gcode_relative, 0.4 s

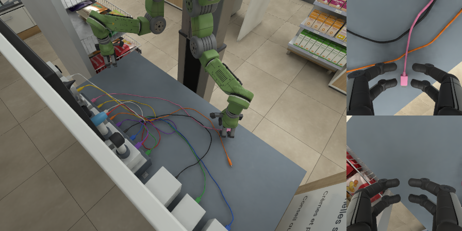R 349 -242 72, 0 0 -100, 50 86 0, 15, tips 19 -16 130, 18 16 130, -18 16 131, -18 -16 131. L 171 444 16, 0 0 -100, -71 -70 -1, 28, tips 18 22 131, 18 -22 130, -18 -22 131, -18 21 130. Base. Camera 633 580 821, -35 -38 -85, -74 67 1

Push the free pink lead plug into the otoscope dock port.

T1 G91 G1 X0.0 Y0.0 Z0.0 A0.0 B0.0 C0.0 S15.3
T2 G91 G1 X-0.2 Y0.0 Z-18.0 A0.0 B0.0 C0.0 S14.8
T2 M100 (thumb) 0.0 -4.0 0.0
T2 M100 (index) 0.0 6.3 0.2
T2 M100 (middle) 0.0 6.7 0.0
T2 M100 (ring) 0.0 -5.4 0.5
